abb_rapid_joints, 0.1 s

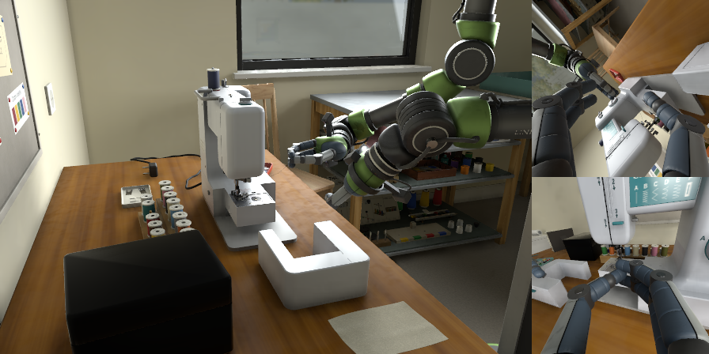R joints 30 -5 68 84 -95 -25, 498 -199 137, 89 46 -7, 46 -89 0, 0, tips 0 0 142, 12 2 145, -12 2 145. L joints -14 -10 97 24 -54 -110, 441 -30 144, 4 -89 -45, 67 36 -65, 66, tips 0 42 146, 12 -41 146, -12 -41 146. Torso joints 728. Base. Camera 721 726 433, -16 -93 -34, -99 17 0
T_ROB_R: MoveAbsJ [29.7,-5.2,67.8,84.0,-95.0,-25.5], vmax, fine, tool0;
T_ROB_R: g_MoveTo 0.0;
T_ROB_R: Set_thumb [0.0,-0.2,142.2];
T_ROB_R: Set_index [11.5,2.3,144.7];
T_ROB_R: Set_middle [-11.5,2.3,144.5];
T_ROB_L: MoveAbsJ [-14.2,-9.8,97.2,24.0,-53.6,-110.3], vmax, fine, tool0;
T_ROB_L: g_MoveTo 65.6;
T_ROB_L: Set_thumb [0.0,42.0,145.5];
T_ROB_L: Set_index [11.5,-40.8,146.5];
T_ROB_L: Set_middle [-11.5,-40.6,146.4];
Set_torso [728.2];
Set_base [0.0,0.0,0.0];

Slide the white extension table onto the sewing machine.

T_ROB_R: MoveAbsJ [29.7,-5.2,67.9,84.0,-95.0,-25.4], vmax, fine, tool0;
T_ROB_R: g_MoveTo 0.5;
T_ROB_R: Set_thumb [0.0,17.9,130.5];
T_ROB_R: Set_index [11.5,-13.8,136.1];
T_ROB_R: Set_middle [-11.5,-13.2,136.2];
T_ROB_L: MoveAbsJ [-14.3,-9.1,99.7,12.3,-52.8,-127.6], vmax, fine, tool0;
T_ROB_L: g_MoveTo 66.0;
T_ROB_L: Set_thumb [0.0,41.6,145.4];
T_ROB_L: Set_index [11.5,-41.4,146.4];
T_ROB_L: Set_middle [-11.5,-40.8,146.3];
